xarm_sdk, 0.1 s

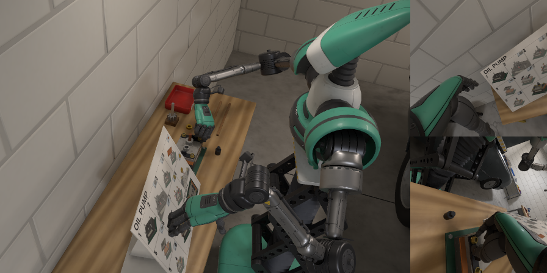R 405 -132 86, 25 18 -95, -59 81 0, 11, tips 13 28 124, 15 64 125, 7 44 74, -10 40 65, -21 39 59. L 373 466 342, 0 0 -100, -100 0 0, 96, tips 15 12 123, 21 -106 124, 4 -106 125, -13 -107 122, -28 -104 102. Base. Camera 390 1023 1132, 0 -74 -67, -99 -9 11
right.set_servo_cartesian([405.0, -131.9, 86.1, -179.8, 17.9, -144.1])
right.set_gripper_position(95)
right.move_thumb(13.1, 28.3, 124.5)
right.move_index(15.1, 64.1, 125.0)
right.move_middle(6.6, 43.9, 73.8)
right.move_ring(-9.5, 40.2, 65.4)
right.move_little(-21.4, 38.7, 59.4)
left.set_servo_cartesian([373.1, 466.0, 341.7, -179.9, 0.0, -90.0])
left.set_gripper_position(850)
left.move_thumb(15.0, 12.0, 123.1)
left.move_index(21.1, -105.6, 124.2)
left.move_middle(4.0, -106.2, 125.3)
left.move_ring(-12.6, -106.9, 121.5)
left.move_little(-28.1, -104.4, 102.2)
base.move(0.0, 0.0, 0.0)

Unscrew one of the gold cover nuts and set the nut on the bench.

right.set_servo_cartesian([405.8, -132.4, 83.7, -180.0, 18.0, -171.1])
right.set_gripper_position(109)
right.move_thumb(15.0, 26.2, 125.1)
right.move_index(15.4, 64.2, 125.3)
right.move_middle(6.6, 43.8, 73.3)
right.move_ring(-9.5, 40.3, 65.2)
right.move_little(-21.3, 38.6, 59.4)
left.set_servo_cartesian([372.8, 465.4, 342.1, -179.9, 0.0, -90.0])
base.move(0.1, -0.1, 0.0)
